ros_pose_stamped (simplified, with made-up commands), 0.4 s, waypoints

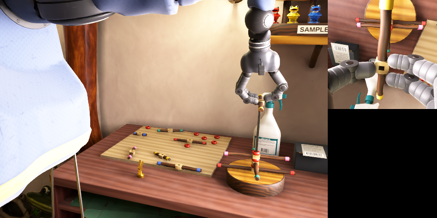R 649 -463 292, 31 -4 -95, -15 98 -9, 14, tips 0 -20 159, 15 17 161, -15 16 160. Base. Camera -331 -591 524, 87 42 -27, 43 -90 0
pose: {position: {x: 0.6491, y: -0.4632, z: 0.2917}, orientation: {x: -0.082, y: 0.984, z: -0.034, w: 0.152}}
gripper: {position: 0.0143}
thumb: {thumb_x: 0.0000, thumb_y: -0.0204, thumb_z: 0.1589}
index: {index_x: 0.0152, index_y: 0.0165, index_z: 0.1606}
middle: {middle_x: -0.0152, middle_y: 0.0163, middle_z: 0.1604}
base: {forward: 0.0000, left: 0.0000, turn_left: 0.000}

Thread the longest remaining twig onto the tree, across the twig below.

pose: {position: {x: 0.6491, y: -0.4627, z: 0.2840}, orientation: {x: -0.083, y: 0.984, z: -0.030, w: 0.156}}
gripper: {position: 0.0001}
thumb: {thumb_x: 0.0000, thumb_y: -0.0171, thumb_z: 0.1575}
index: {index_x: 0.0152, index_y: 0.0131, index_z: 0.1589}
middle: {middle_x: -0.0152, middle_y: 0.0141, middle_z: 0.1600}
base: {forward: 0.0001, left: 0.0000, turn_left: 0.000}
